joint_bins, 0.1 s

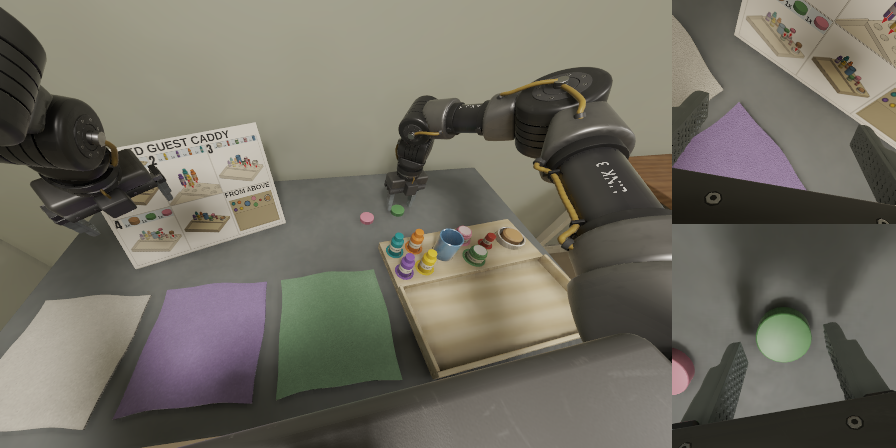R joints 101 29 -124 74 -66 17 -45, 616 -325 34, 0 0 -100, 2 -100 0, 60. L joints 142 27 -125 131 -75 7 -142, 482 285 264, 40 28 -87, 57 -82 0, 110. Torso joints 662. Base. Head -11 49. Camera 127 -16 555, 65 -13 -75, -20 -98 0

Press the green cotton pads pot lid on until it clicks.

126 128 128 127 129 127 127 139 128 128 128 128 128 128 128 255 128 128 128 128 128 128
